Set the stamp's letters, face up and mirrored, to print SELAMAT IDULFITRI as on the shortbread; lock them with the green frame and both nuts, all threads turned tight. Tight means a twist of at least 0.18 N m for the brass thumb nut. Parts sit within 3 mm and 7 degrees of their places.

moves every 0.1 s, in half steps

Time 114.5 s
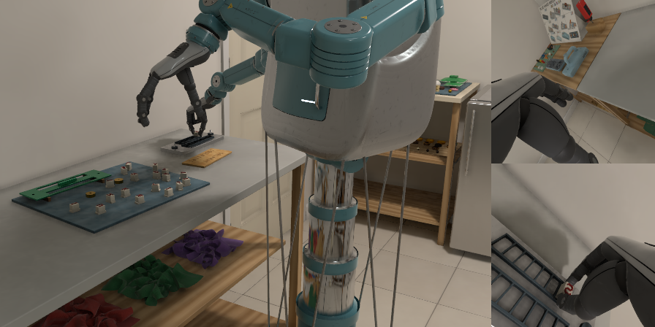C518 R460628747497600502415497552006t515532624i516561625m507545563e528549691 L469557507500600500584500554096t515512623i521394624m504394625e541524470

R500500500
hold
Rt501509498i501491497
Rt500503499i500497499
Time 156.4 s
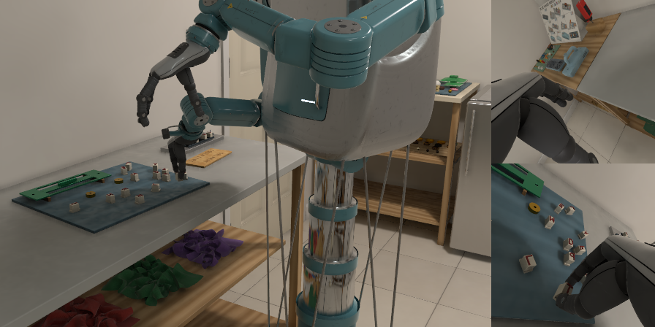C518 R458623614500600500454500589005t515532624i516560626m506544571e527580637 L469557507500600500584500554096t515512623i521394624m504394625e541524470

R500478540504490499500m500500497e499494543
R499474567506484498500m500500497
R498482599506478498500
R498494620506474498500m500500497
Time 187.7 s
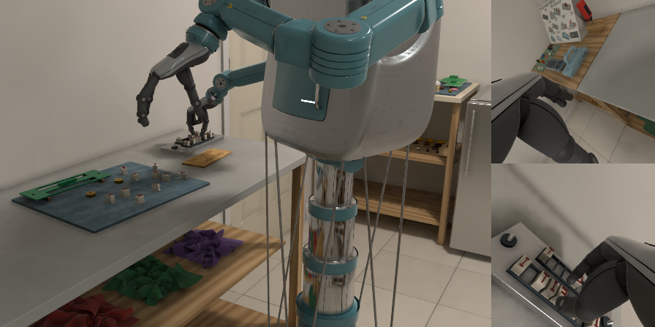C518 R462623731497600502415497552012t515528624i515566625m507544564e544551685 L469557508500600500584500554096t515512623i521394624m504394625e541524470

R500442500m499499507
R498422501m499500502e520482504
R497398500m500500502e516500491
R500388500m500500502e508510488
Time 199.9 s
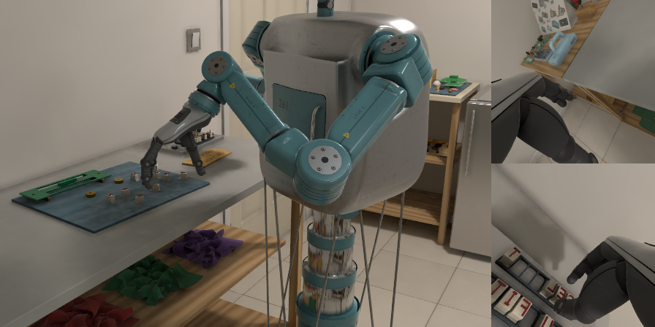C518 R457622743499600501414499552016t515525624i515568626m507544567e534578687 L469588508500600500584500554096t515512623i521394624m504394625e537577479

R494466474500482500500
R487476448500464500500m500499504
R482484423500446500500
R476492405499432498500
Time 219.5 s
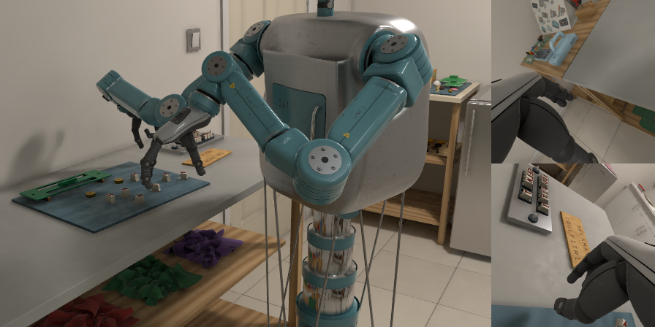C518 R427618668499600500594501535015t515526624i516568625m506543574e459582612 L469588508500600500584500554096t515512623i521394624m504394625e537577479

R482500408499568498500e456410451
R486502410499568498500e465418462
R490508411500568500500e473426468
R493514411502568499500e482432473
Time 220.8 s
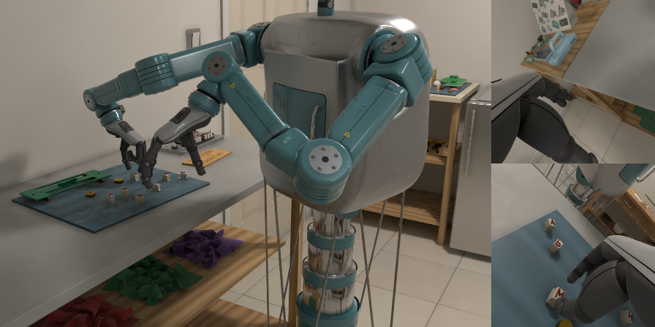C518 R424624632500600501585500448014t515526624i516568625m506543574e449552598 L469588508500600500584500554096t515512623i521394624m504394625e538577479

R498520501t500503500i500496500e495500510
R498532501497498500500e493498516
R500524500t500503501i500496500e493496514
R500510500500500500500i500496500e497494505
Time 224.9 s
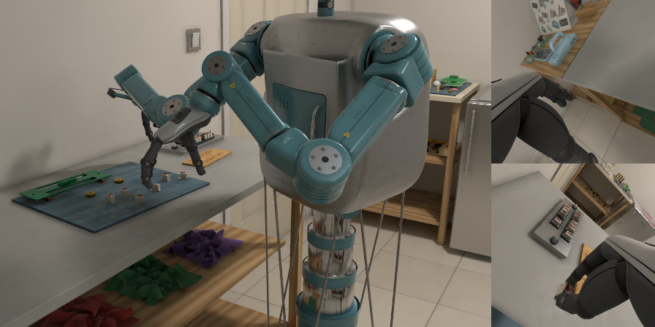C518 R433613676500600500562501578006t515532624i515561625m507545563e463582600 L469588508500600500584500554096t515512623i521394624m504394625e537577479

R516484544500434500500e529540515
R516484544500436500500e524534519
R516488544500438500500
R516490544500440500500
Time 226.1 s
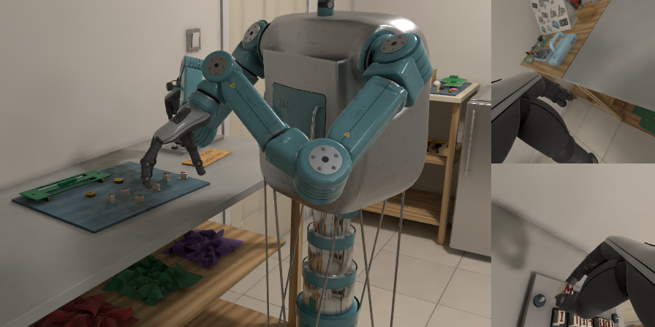C518 R444610710501600500441501581006t515532624i515561625m507545563e471595633 L469588508500600500584500554096t515512623i521394624m504394625e538577479

R519494568501464502500e524500593
R517488559500470500500e526494586
R514484551500474500500e524490574
R512482542500480500500e521488561
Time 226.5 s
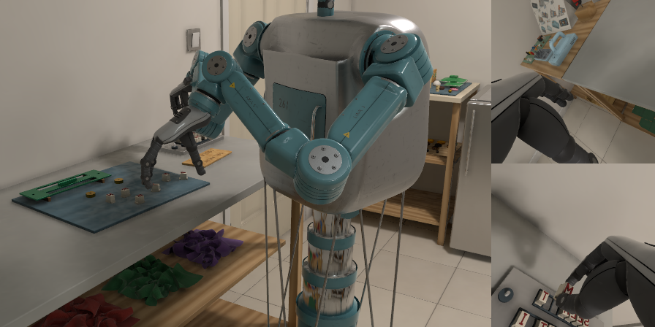C518 R448608725500600500421500561006t515532624i515561625m507545563e476594652 L469588508500600500584500554096t515512623i521394624m504394625e538577479

R509482532500484500500e519490550
R507484523501488502500e516490537
R504490517501492502500e511492525
R502494512500494500500e507494518
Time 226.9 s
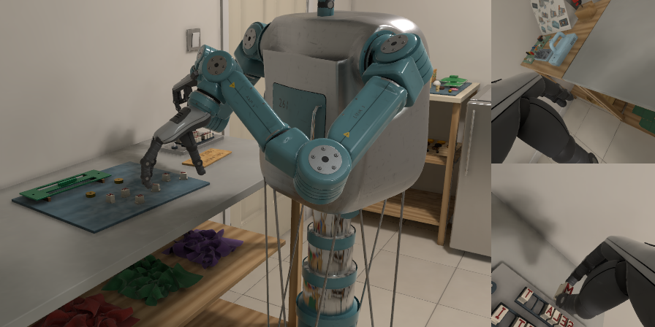C518 R450605731500600500415500553006t515532624i515561625m507545563e479592660 L469588508500600500584500554096t515512623i521394624m504394625e538577479

R502496506
hold
hold
R496540498507500486500t501510497i502490497
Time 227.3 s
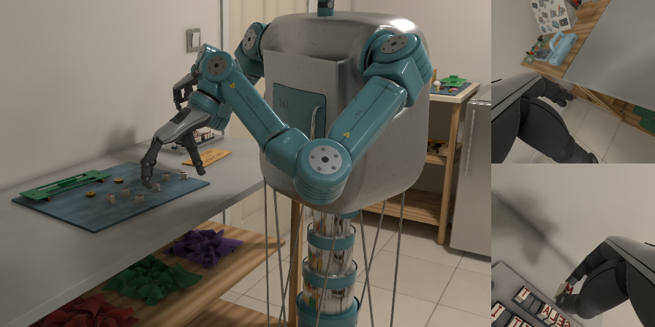C518 R450604732500600500415500552006t515532624i515561625m507545563e480591661 L469588508500600500584500554096t515512623i521394624m504394625e537577479

R492576499514500473500t501512496i502488496
R492578499514500470500t501513496
R494558500512502477500i502487496
R497532500
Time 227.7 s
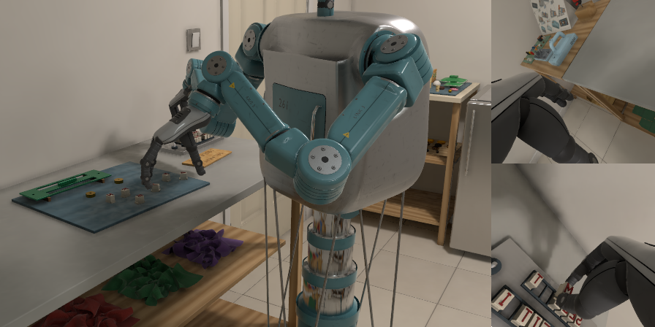C518 R450619732519598509416512553006t515532624i516561625m507545563e484596656 L469588508500600500584500554096t515512623i521394624m504394625e537577479

R499510498502500496500
hold
hold
R501514502
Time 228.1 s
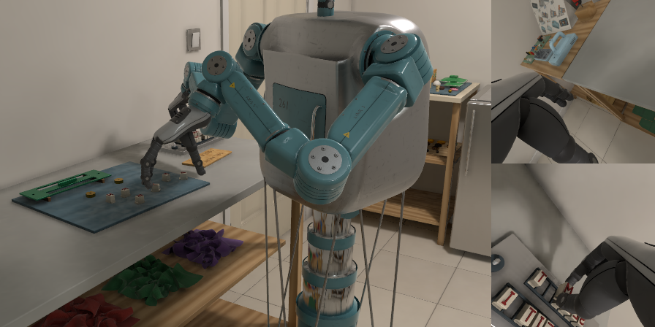C518 R450620732521597509416513553006t515532624i516561625m507545563e484597656 L469588508500600500584500554096t515512623i521394624m504394625e537577479

R501528502498498501500
R503530500
R503522500500500500500
R503514500
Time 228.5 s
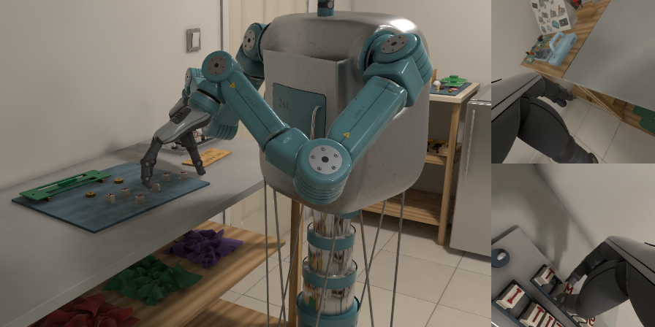C518 R450626732521597509416513553006t515532624i516561625m507545563e485598655 L469588508500600500584500554096t515512623i521394624m504394625e537577479

R498508501
R490504501
R484502500498500501500
R493502501495500510500
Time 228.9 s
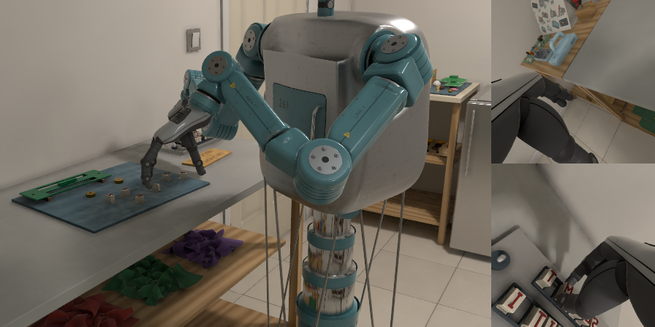C518 R449627732521597509416513553006t515532624i516560625m507545563e485598655 L469588508500600500584500554096t515512623i521394624m504394625e537577479

R504504502491500521500
R512506505488500529500
R514508507488498529500
R510508505492498518500
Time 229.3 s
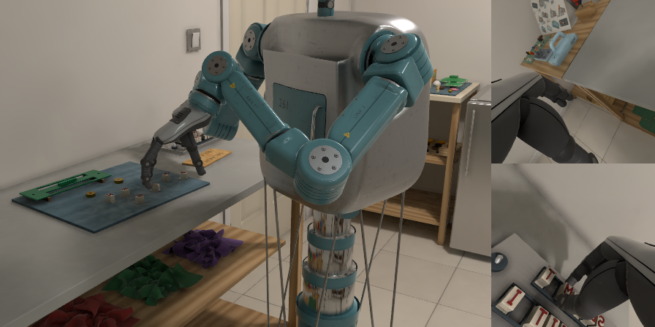C518 R450628733506600502415504552006t515531624i516560625m507545563e486598656 L469588507500600500584500554096t515512623i521394624m504394625e538577479

hold
R502502499
hold
Rt502510497i501491497
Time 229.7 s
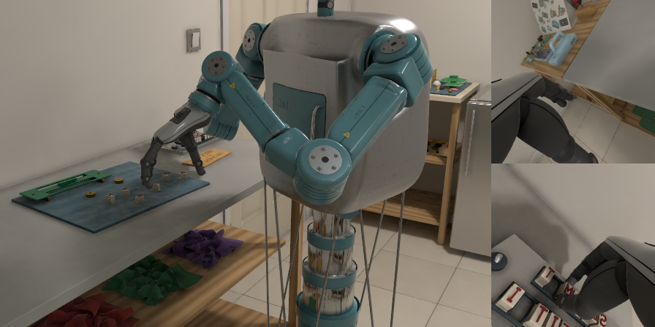C518 R450628733500600500414500552006t515531624i516560625m507545563e486598656 L469588508500600500584500554096t515512623i521394624m504394625e537577479

Rt500503499i500497499
Rt500499500i500501500
R500500500t500498500i500501500
Rt500498500i500501500
Rt500497500i500502500
R500496500t500496500i500505500m500500502
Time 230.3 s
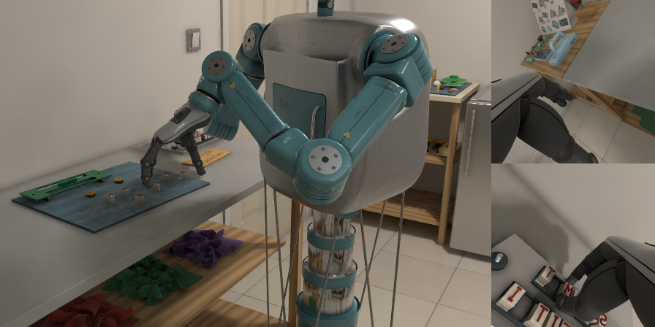C518 R450628733501600500414501552010t515529624i516563625m507545563e486598656 L469588508500600500584500554096t515512623i521394624m504394625e537577479

R500476500t500497500i500505500
R500454500m500499507
R500452500m500500506e485486510
R501460502m500500506
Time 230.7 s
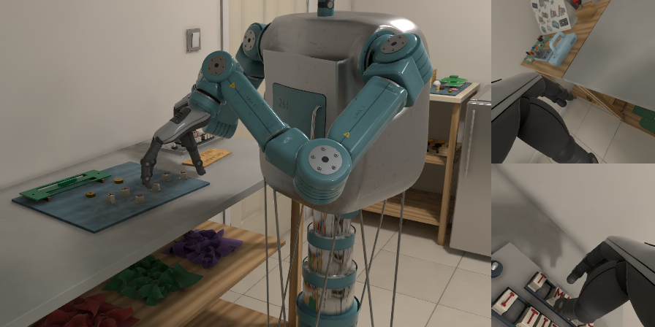C518 R450622733501600500414501552015t515526624i516567625m507544567e485596658 L469588508500600500584500554096t515512623i521394624m504394625e537577479

R500478500498500501500m500500502
Rm500500502
Rm500500502
hold
Rm500500502 B499500500
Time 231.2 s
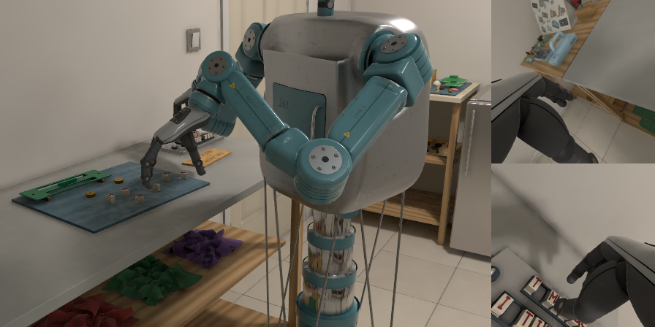C518 R450618733500600499414500552015t515526624i516568625m507544572e484595659 L469588508500600500584500554096t515512623i521394624m504394625e538577479

B492495501
B480488502
R502502506m500500501 B471483504
B472483504
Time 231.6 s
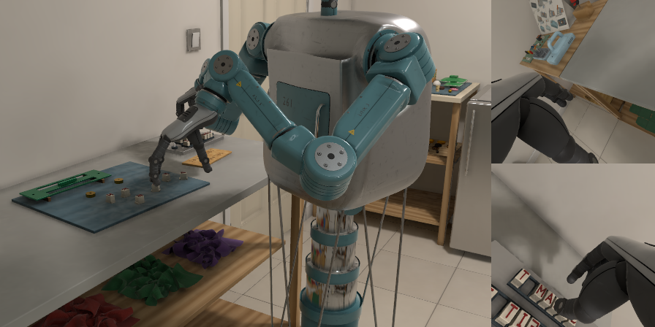C518 R453618740500600499414500551015t515526624i516568625m507544574e487595666 L474588515500600500584500555096t515512623i521394624m504394625e542577487

B482489502
hold
hold
hold
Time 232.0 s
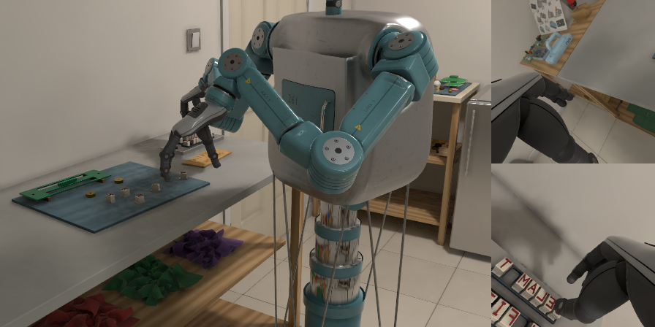C518 R455618744500600499414500551015t515526624i516568625m507544574e489595671 L476588519500600500584500555096t515512623i521394624m504394625e545577492

hold
hold
hold
hold
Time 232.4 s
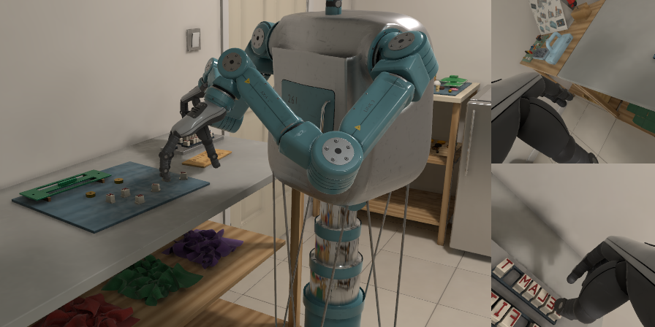C518 R455618744500600499414500551015t515526624i516568625m507544574e489595671 L476588519500600500584500555096t515512623i521394624m504394625e545577492

Re486494496
Re462482490
Re446472486
R500500500e443466486
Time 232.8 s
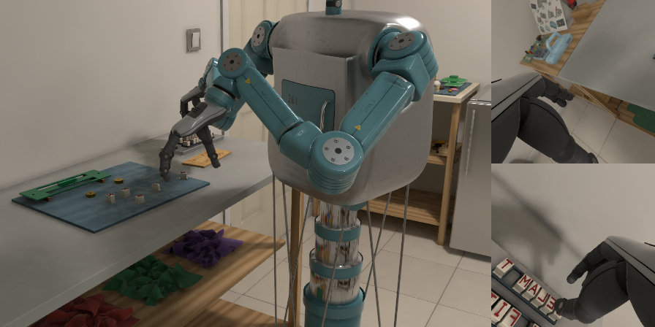C518 R455618744500600499414500551015t515526624i516568625m507544574e482592669 L476588519500600500584500555096t515512623i521394624m504394625e545577492

Re446462489
Re447458490
Re449454493
Re454450495
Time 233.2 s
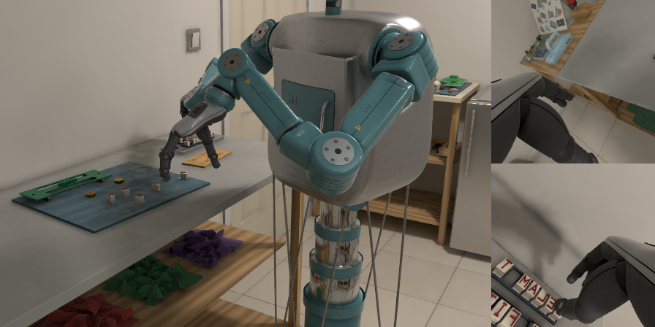C518 R455618744500600499414500551015t515526624i516568625m507544574e471583667 L476588519500600500584500555096t515512623i521394624m504394625e545577492

Re459450498
hold
R500500500
hold
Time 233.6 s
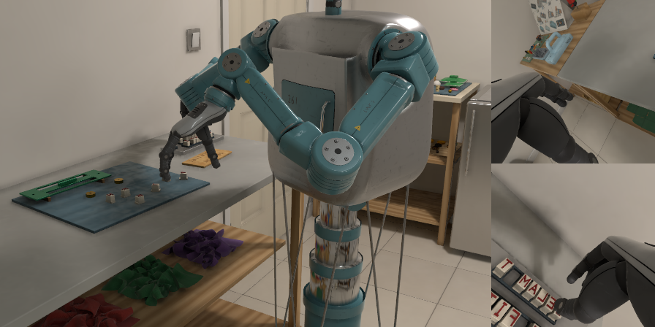C518 R455618744500600499414500551015t515526624i516568625m507544574e466577667 L476588519500600500584500555096t515512623i521394624m504394625e545577492

hold
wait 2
Re510514499
hold
hold
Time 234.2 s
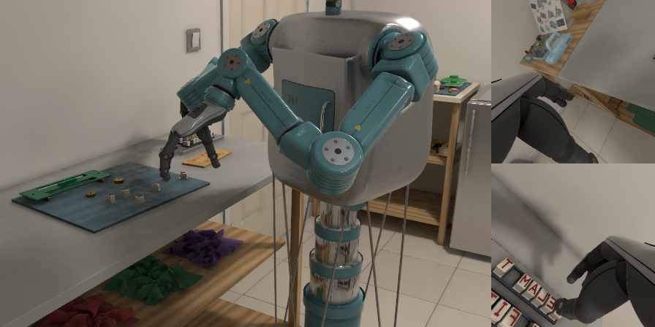C518 R455618744500600499414500551015t515526624i516568625m507544574e467578667 L476588519500600500584500555096t515512623i521394624m504394625e545577492

hold
B500501504
B499503517
B498507534
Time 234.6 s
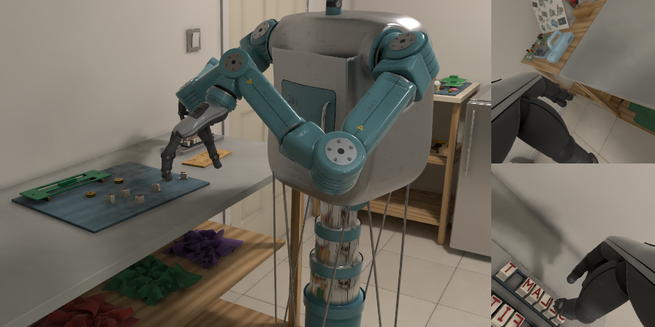C518 R452618742500600499413500549015t515526624i516568625m507544574e466578664 L478588517500600500582500557096t515512623i521394624m504394625e547577491

B497510548
B496511555
B496511554
B497509545
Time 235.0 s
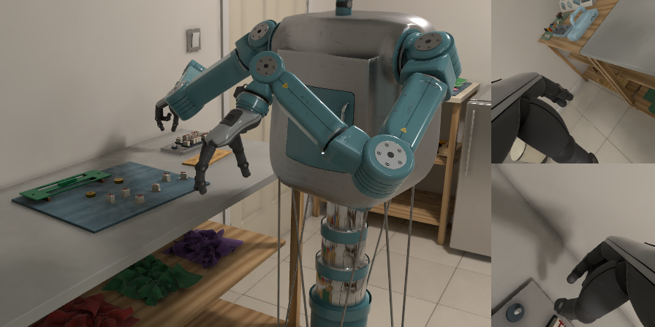C518 R435618718500600500406500534015t515526624i516568625m507544574e460578644 L496588501500600500572500569096t515512623i521394624m504394625e568577486

B498506530
B499502513
B500502512
B500505527
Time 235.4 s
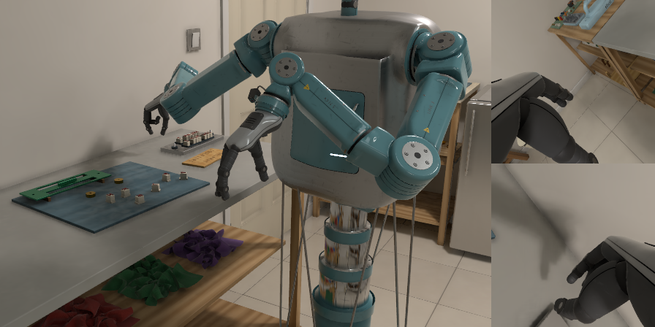C518 R428618708500600499404500528015t515526624i516568625m507544574e459578636 L504588495500600500567500574096t515512623i521394624m504394625e577577485

B499509545
B499511555
B499512557
B499511550
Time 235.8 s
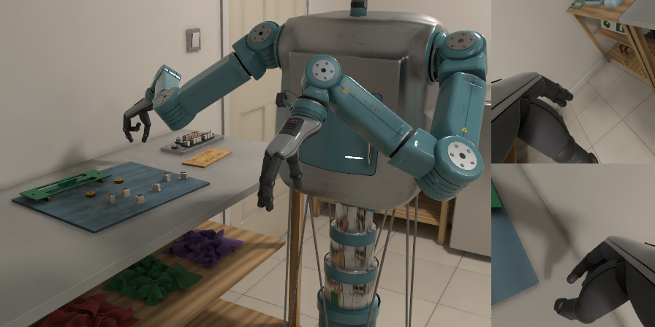C518 R415618681500600500401500513015t515526624i516568625m507544574e457578614 L524588483500600500555500584096t515512623i521394624m504394625e597577485

B499507536
B500503518
hold
hold
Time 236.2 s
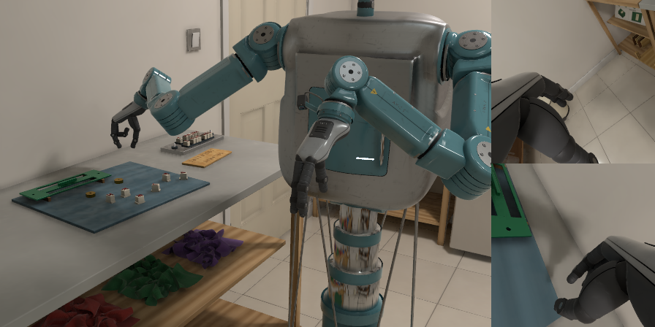C518 R411618669500600500400500506015t515526624i516568625m507544574e457578605 L533588478500600500549500587096t515512623i521394624m504394625e606577485

hold
hold
hold
hold
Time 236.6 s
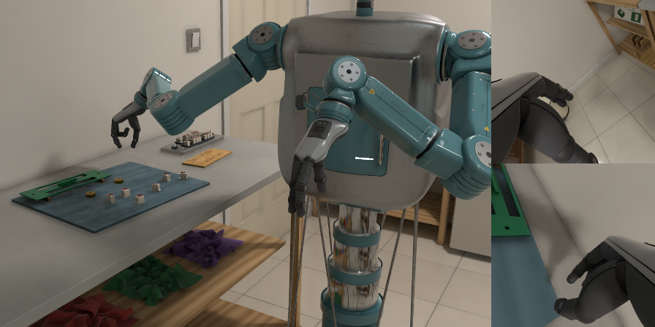C518 R411618669500600499400500506015t515526624i516568625m507544574e457578605 L532588478500600500549500587096t515512623i521394624m504394625e606577485

R499498493500512500500
R498498486500528500500
R496500474500546500500
R497500466500560500500
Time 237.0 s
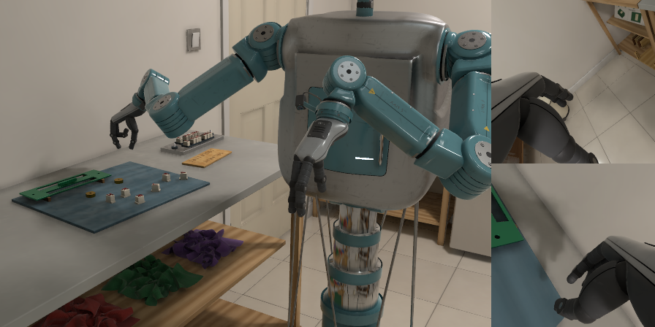C518 R410618666500600499403500525015t515526624i516568625m507544574e457578598 L533588478500600500549500587096t515512623i521394624m504394625e606577485

R497500460500570500500
R497500460500574500500
R499500462502570499500
R499500464502564499500
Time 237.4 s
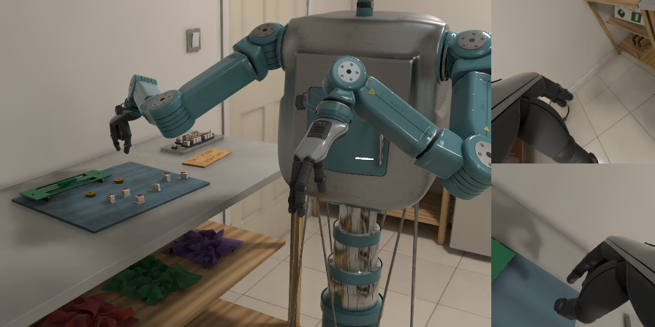C518 R410618657500600499433501574015t515526624i516568625m507544574e460573579 L533588478500600500549500587096t515512623i521394624m504394625e606577485

R501500467500558500500
R502500469500552500500
R502500472500550500500
R502500472502548499500
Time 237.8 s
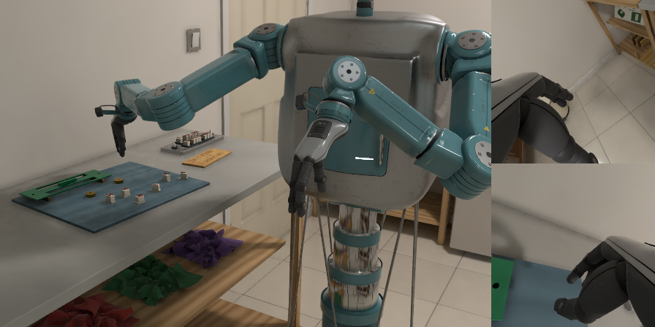C518 R410617650500600499467500594015t515526624i516568625m507544574e461566569 L533588478500600500549500587096t515512623i521394624m504394625e606577485

R504500471502548499500
R507502471500550500500
R508500469500554500500
R508500467500558500500
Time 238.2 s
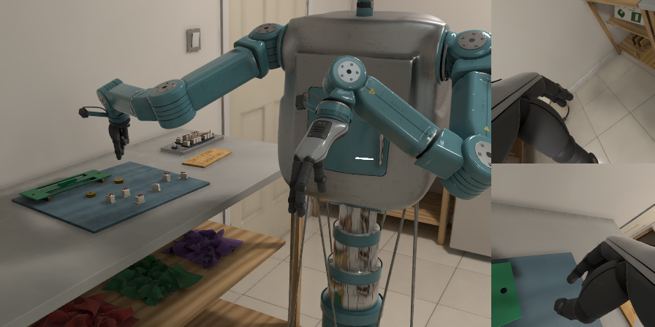C518 R412617644500600500504500600015t515526624i516568625m507544574e462564566 L533588478500600500549500587096t515512623i521394624m504394625e606577485

R512500461500562500500
R516500457500566500500
R521500453500572500500
R527500451500578500500
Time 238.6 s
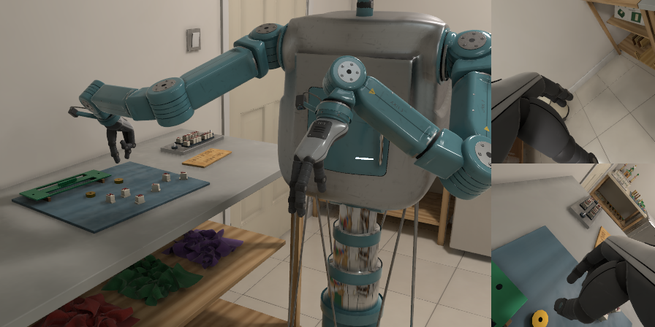C518 R416617634500600500553500585015t515526624i516568625m507544574e461563567 L533588478500600500549500587096t515512623i521394624m504394625e606577485

R536500443500582500500e485476507
R545502438497586500500e488474502
R560508435497588500500e496478493
R570514435499586498500e504480480
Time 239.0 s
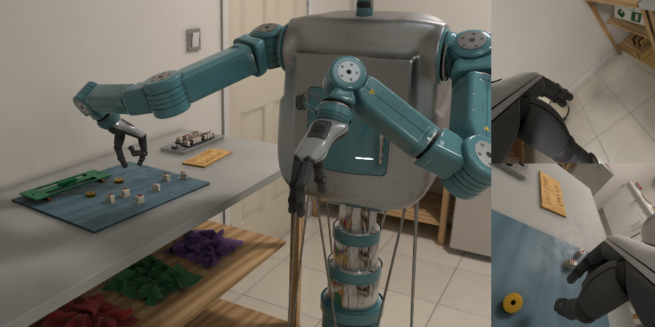C518 R425618623500600500590500544015t515526624i516568625m507544574e459559567 L533588478500600500549500587096t515512623i521394624m504394625e606577485

R577520439500576500500e508470472
R576524448500564500500e512474471
R561524464497546500500e513486478
R540522479497528500500
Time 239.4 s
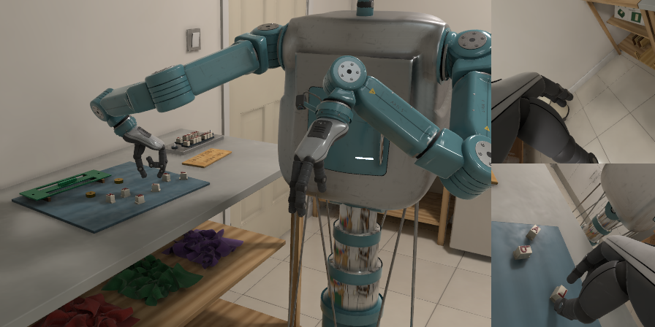C518 R441623611500600500600500496015t515526624i516568625m507544574e462554561 L533588478500600500549500587096t515512623i521394624m504394625e606577485

R519512492
R507504496
R502500499500500500500
hold
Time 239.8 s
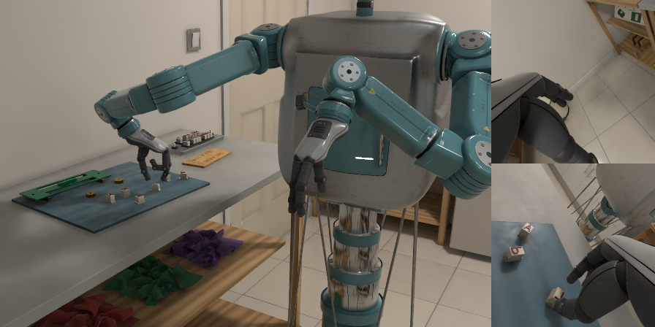C518 R442624610500600500600500493015t515526624i516568625m507544574e462555560 L533588478500600500549500587096t515512623i521394624m504394625e606577485

R498504501t500502500i499498500
R500522500500502500500t500504500i499495500
R500536500500506500500t500504500i500495500
R500528500t500504500i500495500
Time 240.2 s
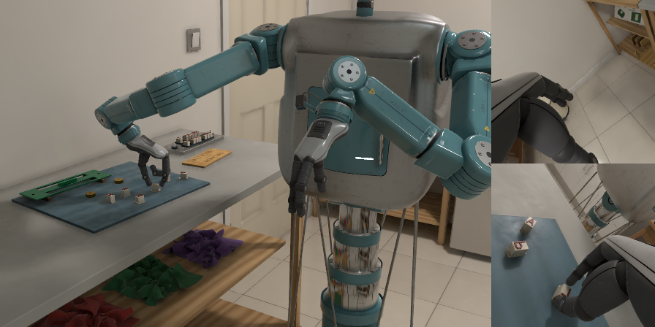C518 R442628610500600500600500491010t515529624i515564626m507544574e462557561 L533588478500600500549500587096t515512623i521394624m504394625e606577485

R499512498t500504500i501495500
Ri501495500
R500502500t500501500i500497499
Rt501505499i501494498m500500498
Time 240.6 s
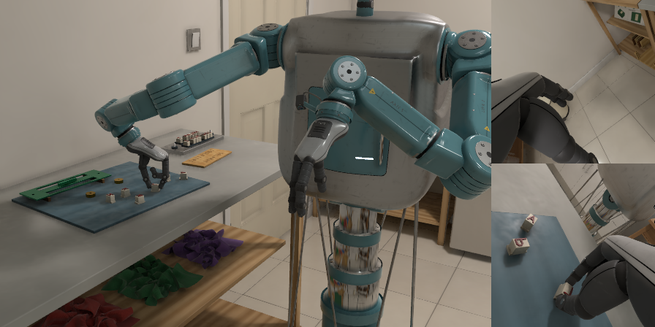C518 R442630610500600500600500491007t515530625i515561626m507544574e462558561 L533588478500600500549500587096t515512623i521394624m504394625e606577485

Rt501509497i501491497m500500497
R500496500i501492497
R500470500t500510497i501491497m500500497
R500442500m500500497e495462488
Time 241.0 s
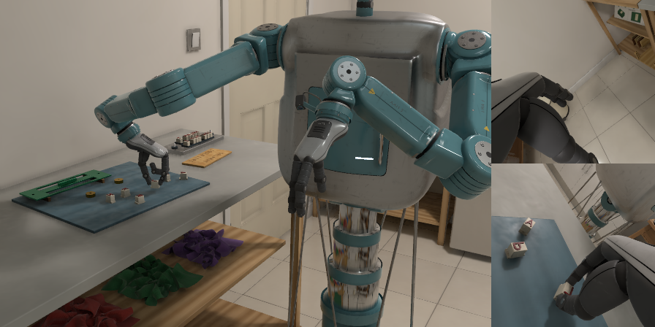C518 R442625610500600500600500491006t515531624i516560625m507544571e462556561 L532588478500600500549500587096t515512623i521394624m504394625e606577485

R500418500t501509498m500500497e491432487
R500408500m500500497e492422488
R500416500e494422492
R500436500m500500497e498438494
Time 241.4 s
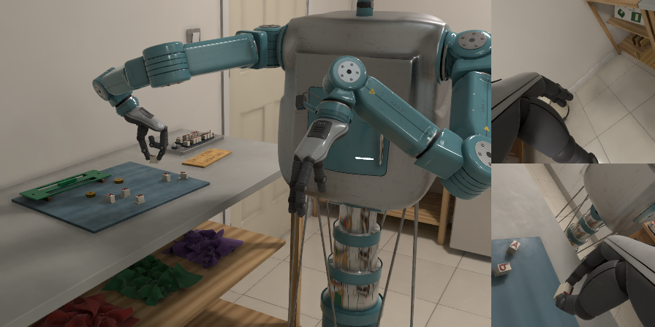C518 R442607610499600500600501491006t515531624i516560625m507544567e461541558 L533588478500600500549500587096t515512623i521394624m504394625e606577485

R500464500e499468498
Rm500500497e500490500
hold
Rm500501497
hold
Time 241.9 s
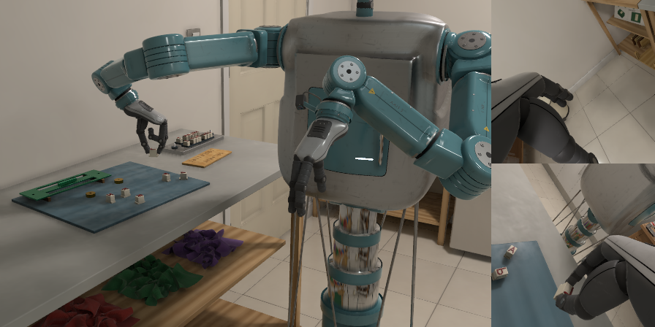C518 R442604610500600500600500491007t515531624i516560625m507545563e461537558 L532588478500600500549500587096t515512623i521394624m504394625e606577485

hold
R498502504500496500500
R498506510500494500500
R496508514500492500500e498522504
